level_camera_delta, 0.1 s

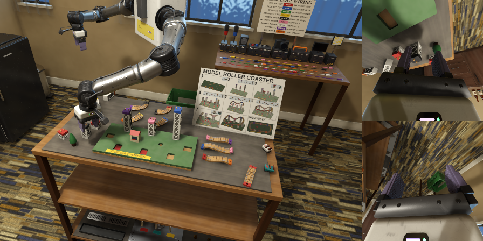R -619 574 1579, 0 100 0, -56 0 83, 94. L -362 659 849, -16 98 8, -71 -6 -70, 48. Base. Camera 782, 4 58 81, 100 -6 0

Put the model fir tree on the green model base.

R500500500500500500500 L449506494507472503500 B500500500
